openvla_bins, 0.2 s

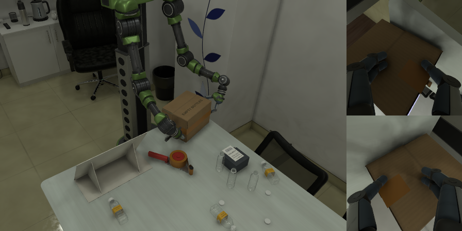R 28 97 1944, 10 -6 99, -70 -71 3, 73, tips 0 -46 145, 12 44 147, -12 44 147. L 231 -57 2146, -78 61 13, 59 79 -13, 73, tips 0 46 146, 12 -44 147, -12 -44 147. Base. Camera 2131, 2 -78 -62

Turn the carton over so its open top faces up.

122 132 122 121 133 120 151 128 128 128 128 128 128 128 128 128 134 123 134 121 133 121 142 128 128 128 128 128 128 128 128 128 128 128 128
